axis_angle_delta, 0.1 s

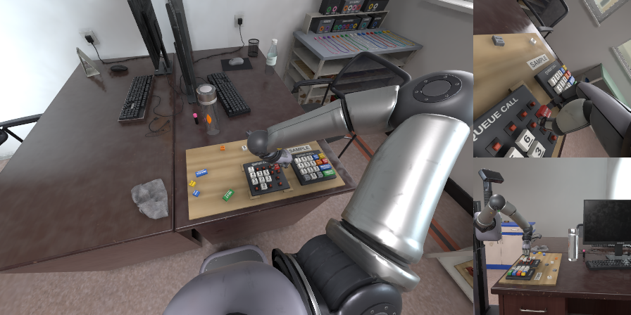R 392 -235 71, 1 1 -100, 5 -100 -1, 8, tips 12 24 105, 13 52 105, 6 37 54, -8 36 48. Base. Camera 120 -18 572, 56 -13 -82, -22 -97 0

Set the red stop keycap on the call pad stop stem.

position: -0.7 -1.2 -0.3; rotation: -0.18 0.07 -0.98 3.2; gripper: 0.0; thumb: 0.0 0.7 -0.2; index: 0.1 -0.7 -0.2; middle: 0.0 0.0 0.0; ring: 0.0 0.0 0.0
base: 0.0 0.0 0.0
